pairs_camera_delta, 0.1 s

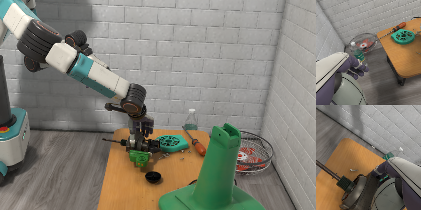R -78 123 1200, -6 94 35, 23 -33 92, 73, tips 15 6 123, 21 95 121, 4 93 123, -13 90 119, -28 90 104. L -254 -87 1444, -3 100 8, -98 -2 -19, 88, tips 15 4 122, 21 -98 120, 4 -99 123, -13 -100 119, -28 -98 101. Camera 951, 4 -91 -41

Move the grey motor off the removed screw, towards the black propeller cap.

R: position x=-6 y=+0 z=-10 rotation rx=+0.0 ry=+0.1 rz=+0.0 grip=-15 thumb thumb_x=+3 thumb_y=+47 thumb_z=-14 index index_x=-1 index_y=-23 index_z=+2 middle middle_x=+0 middle_y=-18 middle_z=-1 ring ring_x=+0 ring_y=+0 ring_z=+0 | L: position x=+0 y=+0 z=+0 index index_x=+0 index_y=+0 index_z=+0 middle middle_x=+0 middle_y=+0 middle_z=+0 ring ring_x=+1 ring_y=-1 ring_z=+0 little little_x=+0 little_y=+0 little_z=+0
